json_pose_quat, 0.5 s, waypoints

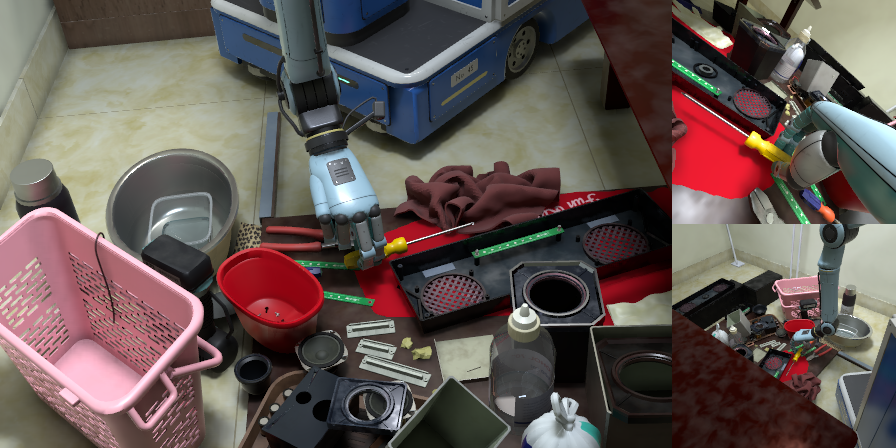R 618 407 61, 5 9 -99, 47 88 11, 16, tips 18 39 147, 28 73 149, 8 73 149, -12 52 66, -26 49 61. Camera 1322 1164 1002, -50 -58 -65, -70 71 -10
{"arm": {"position": [0.618, 0.407, 0.061], "rotation": [0.012, 0.242, 0.969, 0.052], "gripper": 0.016, "thumb": [0.018, 0.039, 0.147], "index": [0.028, 0.073, 0.149], "middle": [0.008, 0.073, 0.149], "ring": [-0.012, 0.052, 0.066], "little": [-0.026, 0.049, 0.061]}}

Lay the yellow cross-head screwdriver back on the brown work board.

{"arm": {"position": [0.618, 0.408, 0.042], "rotation": [0.012, 0.243, 0.969, 0.051], "gripper": 0.002, "thumb": [0.021, 0.070, 0.135], "index": [0.025, 0.057, 0.143], "middle": [0.007, 0.059, 0.143], "little": [-0.025, 0.049, 0.062]}}
